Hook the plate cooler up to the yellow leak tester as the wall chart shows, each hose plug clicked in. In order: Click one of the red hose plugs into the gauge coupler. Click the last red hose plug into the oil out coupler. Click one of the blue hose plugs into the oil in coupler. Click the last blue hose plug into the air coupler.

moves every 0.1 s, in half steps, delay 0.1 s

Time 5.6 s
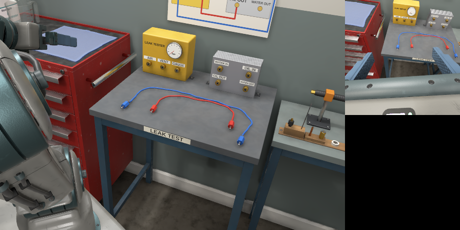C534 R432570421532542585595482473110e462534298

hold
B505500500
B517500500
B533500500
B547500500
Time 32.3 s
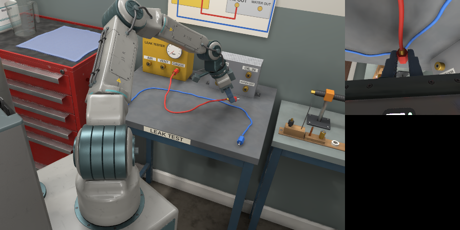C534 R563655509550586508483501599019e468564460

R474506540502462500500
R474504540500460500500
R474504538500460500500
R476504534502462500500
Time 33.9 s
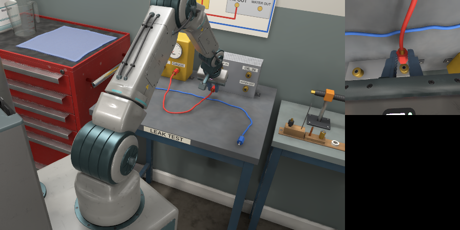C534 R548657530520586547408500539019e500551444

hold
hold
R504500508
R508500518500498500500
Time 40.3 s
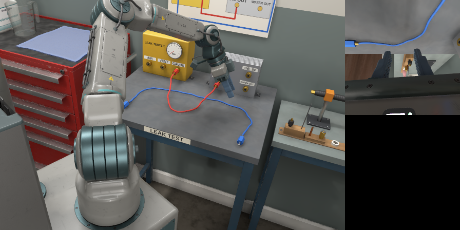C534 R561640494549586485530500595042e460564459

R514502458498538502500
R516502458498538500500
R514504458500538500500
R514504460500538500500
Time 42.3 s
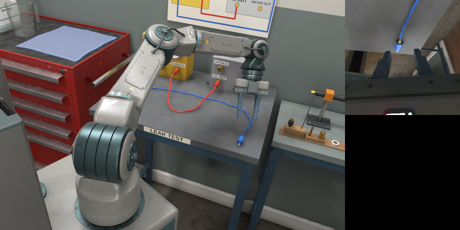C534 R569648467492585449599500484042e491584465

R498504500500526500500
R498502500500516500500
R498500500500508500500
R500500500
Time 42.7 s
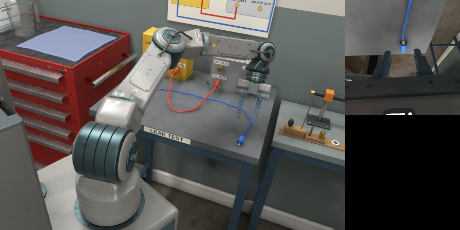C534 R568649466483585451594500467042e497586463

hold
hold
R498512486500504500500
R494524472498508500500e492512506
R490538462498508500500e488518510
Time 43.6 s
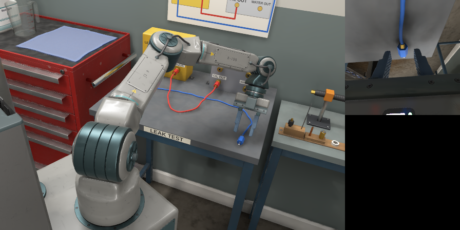C534 R565659458478585452591500459042e495590465

R496516492
R498508496
hold
hold
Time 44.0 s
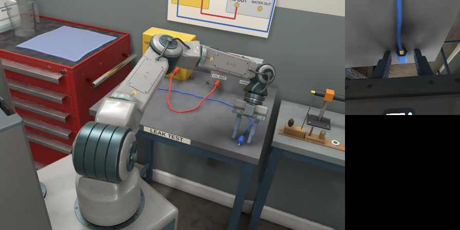C534 R565663455478584451591500458042e494591466

R500498500500500500460
R500498500500500500460
R500500500500500500476
R500500500
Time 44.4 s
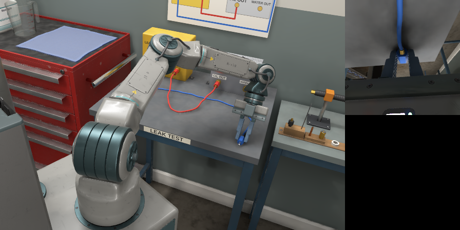C534 R565663455478584451591500458019e494591466

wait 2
R500494500500496500500
R502488500500492500500
R502478500500486500500
R502470502500478500500
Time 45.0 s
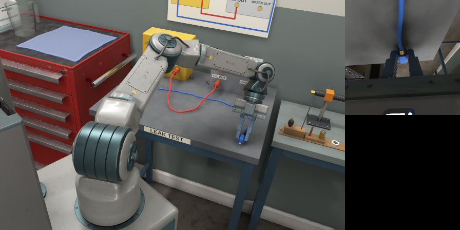C534 R565661455480584450592500462019e494591466

R504464504500470500500
R506462506500466498500
R508464510500464498500
R510466512500462500500e468480500
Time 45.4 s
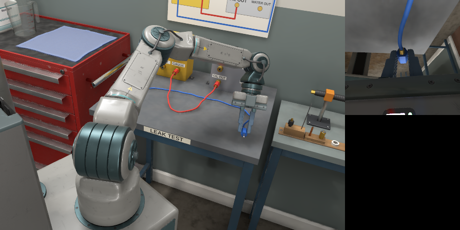C534 R566654457491584447599500483019e489586466

R510470514500460500500e470482500
R510470518502462500500e470478498
R510470520502462500500
R512474522500462498500
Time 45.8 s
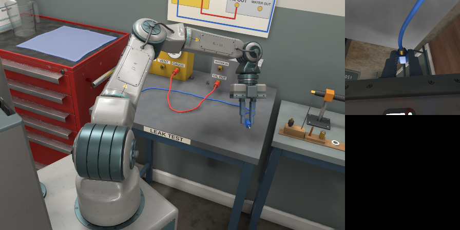C534 R568646461508585448599500516019e481580465

R512478526500462498500
R512480526500462500500
R514482526500462500500
R514482528500462500500
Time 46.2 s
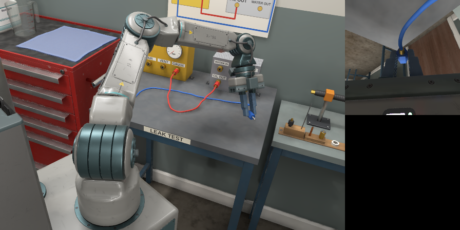C534 R571642466523585452590500543019e477575465

R512486530502460500500
R510488532502460498500
R510488532500462498500
R510488532500462500500
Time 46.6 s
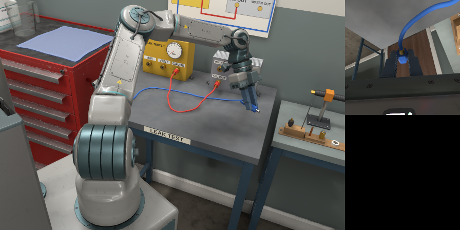C534 R574639473536585461574500568019e473571463

R510492532500462500500e488484492
R508494532502462500500e488484492
R508494536502462500500
R508494536502462500500
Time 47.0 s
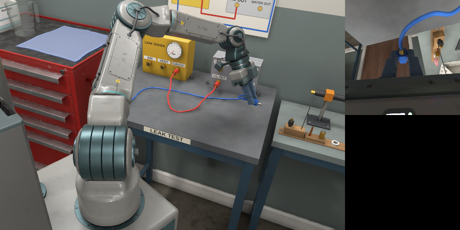C534 R576638479544585471554500584019e471568462

R506496536500462498500
R504496536500462498500
R502498538500460500500
R502498536502462500500
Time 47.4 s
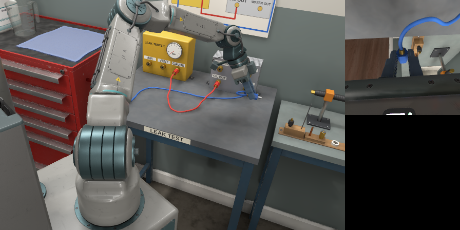C534 R577637487551585485528500596019e471563459

R502498538502462500500
R500500538500462500500
R500502538500462500500
R500502538502462500500
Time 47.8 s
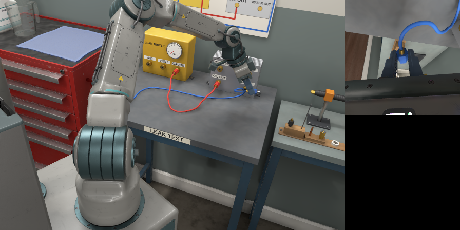C534 R577637496553585500500500600019e473558456

R500502538502462500500
R498502538500460500500
R498502538500460500500
R498502536502462500500
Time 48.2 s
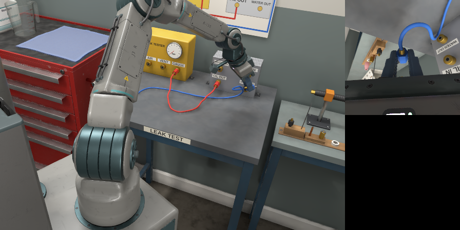C534 R577638504550585515471501596019e479553451

R498504534502462500500
R498504530500462500500
R498502528500462500500
R498504526502462500500
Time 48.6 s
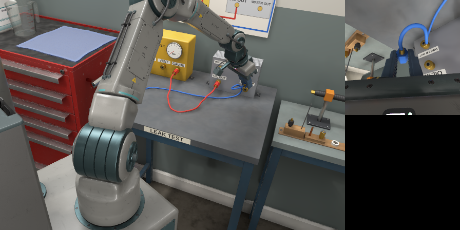C534 R576640512543585530442500582019e490548445

R498504522502462498500
R498502518500460500500
R498502516500460500500
R500502514500462500500
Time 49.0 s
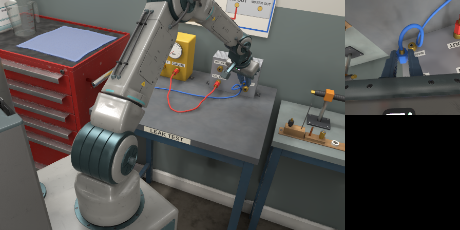C534 R576641516534585540423500564019e499547440

R498502512500464500500
R498502508500468500500
R500500504500476500500
R500500502500484500500
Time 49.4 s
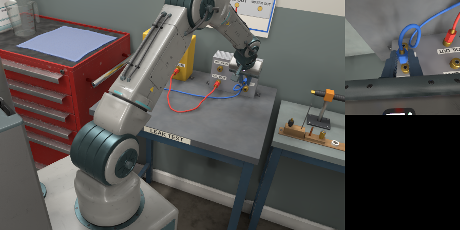C534 R576641518522585547409500542019e511548434

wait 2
R500500500
hold
R502500502
R506500508502498500500
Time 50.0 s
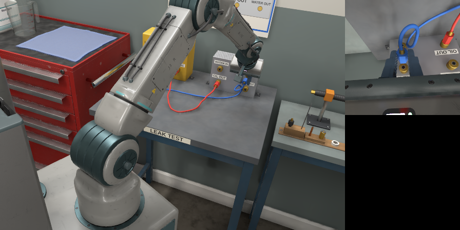C534 R576641519520585548408500539019e512548433

R510498516502496500500
R512498520
R510498522500498500500
R506500520
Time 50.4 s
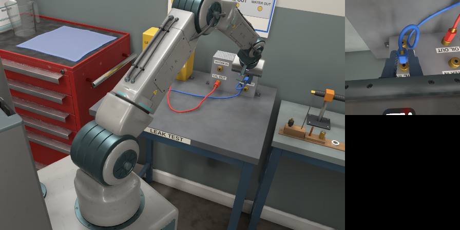C534 R578641522519585549407500537019e514551435

R506500516
R506500514
R506500514
hold
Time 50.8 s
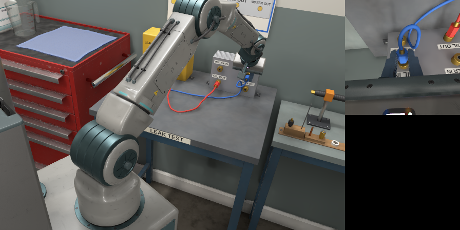C534 R579641525519585549407500537019e514553437

hold
hold
hold
R504500512
R508498520
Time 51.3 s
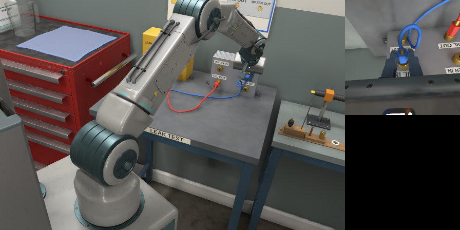C534 R579641526519585549407500537019e514555438

R510498524502500498500
R512498530
R514498534508500496500
R512498532
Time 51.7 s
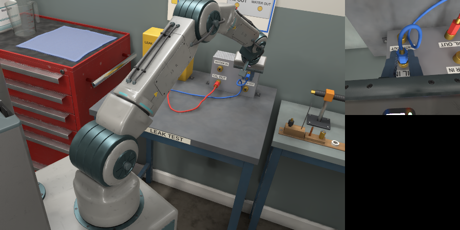C534 R580641528518586547407500536019e515557439

R512498532
R512498530
R508498518506500496500
R502498510
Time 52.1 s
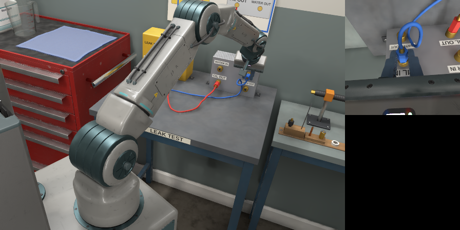C534 R581641528518586547407500537019e515558440

R500500500504500498500
R496500494
R496500494
hold
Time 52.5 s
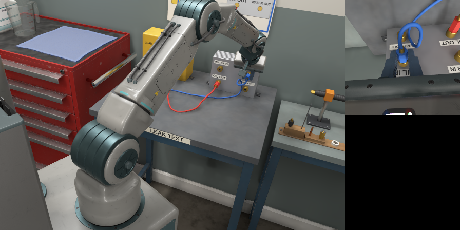C534 R580641528520585549407500537019e515556439

hold
R496500496500498502523
R498500496
R500498498498500500500
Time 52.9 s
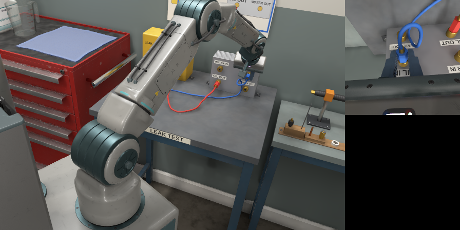C534 R580641528519585549407500537028e515556439

R500498500
R498500502500500500500
hold
hold
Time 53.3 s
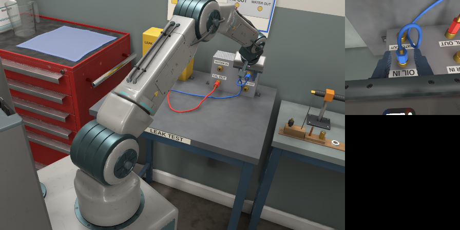C534 R580641528519585548407500537042e515556439

hold
R496494494500496500500
R490486486500490500500
R478474478500482500500
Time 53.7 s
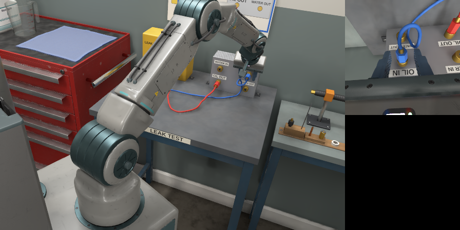C534 R580640527518585549406500535042e515555438

R466468472500476500500e496460466
R452468472500468500500
R444474476500464500500
R440480480500462500500
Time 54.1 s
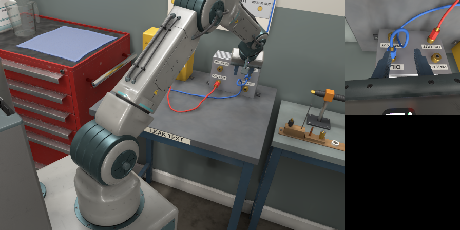C534 R570633521506585552401500512042e515546429

R436484484500460500500
R434488488500460500500
R434494488500462500500
R432496490500462500500
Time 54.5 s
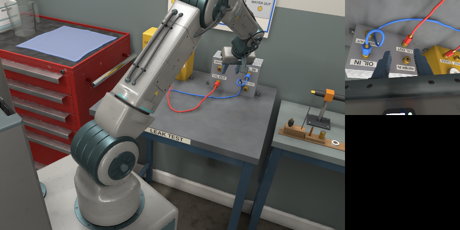C534 R557631519493585552401500486042e515542424

R432496492500462500500
R432498494500462500500
R432502494500462500500
R432502494500462500500
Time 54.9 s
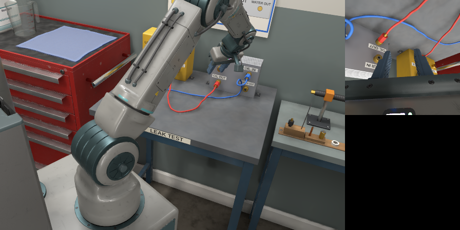C534 R541631517477585547410500456042e515540421

R432502494500462500500
R432504496500462500500
R434506496500460500500
R434506498500460500500
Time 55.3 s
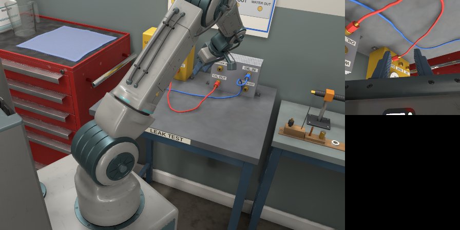C534 R528631516466585540424500435042e514540421

R434506498500462500500
R434508496498462500500
R434510496498462500500
R436510498500462500500
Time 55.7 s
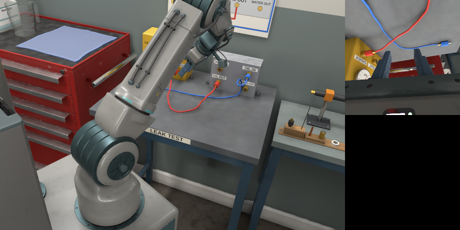C534 R512633515455585526450500414042e513542425

R434510498500462500500
R436512498500462500500
R436512500500462500500
R438512498500462500500
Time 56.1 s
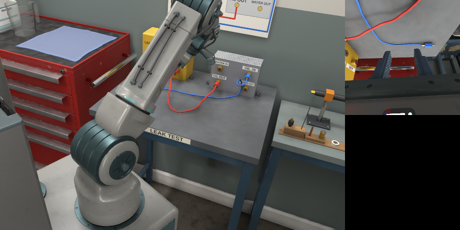C534 R499635515450585514473500404042e512544429

R438514498500462500500
R442514500500462500500e480518534
R442514500500462500500
R446514498500462500500
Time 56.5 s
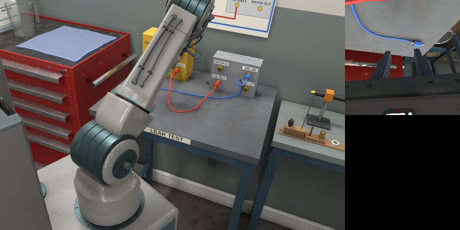C534 R485638515448585497505500400042e508549438

R450514498500462500500
R456514500500462500500
R458514498500462500500
R462514498500462500500
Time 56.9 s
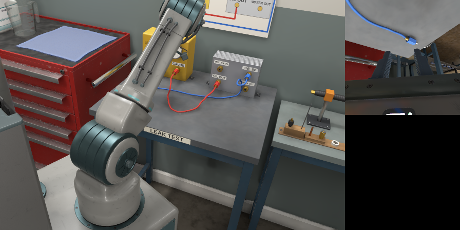C534 R475642515451585482533500406042e505555445

R466514498500462500500
R470514500500462500500
R474512498502462500500
R478512498500462500500
